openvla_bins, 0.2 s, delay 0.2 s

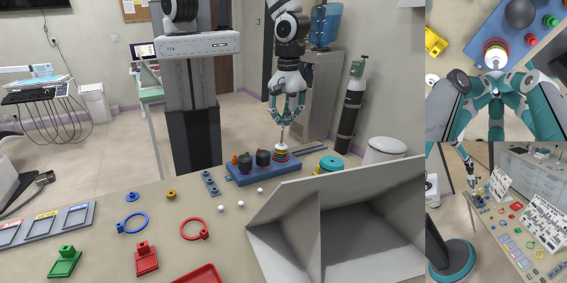R 221 -72 686, 7 87 48, -10 -47 87, 12, tips 0 -13 146, 13 -4 145, 8 11 145, -8 12 145, -13 -4 145. Base. Camera 1319, -7 -87 -48

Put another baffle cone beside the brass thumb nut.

102 135 124 129 139 134 0 128 128 128 128 128 128 128 128 128 128 128 128 128 128 128 128 128 128
